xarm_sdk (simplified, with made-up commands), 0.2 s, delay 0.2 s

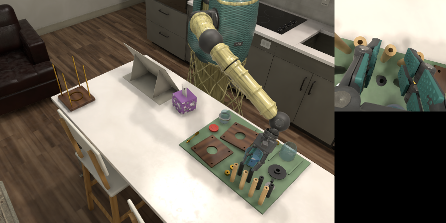R 1002 -275 176, 24 -52 -82, -90 -43 0, 40. Base. Camera 1698 -862 1250, -71 19 -67, 25 97 1
arm.set_servo_cartesian([1001.7, -275.5, 176.4, 179.7, -35.0, -64.2])
arm.set_gripper_position(301)
base.move(0.0, 0.0, 0.0)

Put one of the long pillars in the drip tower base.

arm.set_servo_cartesian([1012.8, -298.2, 148.7, 180.2, -35.3, -64.5])
